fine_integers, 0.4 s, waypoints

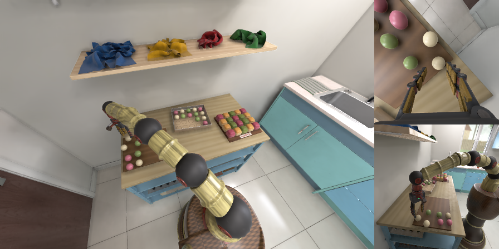R 721 452 941, -1 -1 -100, 64 77 -1, 56. Base. Camera 54 177 1741, 61 -19 -77, -29 -96 1
72089,45237,94129,-10753,-29482,129,5633,0,0,0

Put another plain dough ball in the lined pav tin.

72106,46416,93558,-10766,-29475,5,5632,-2,2,2
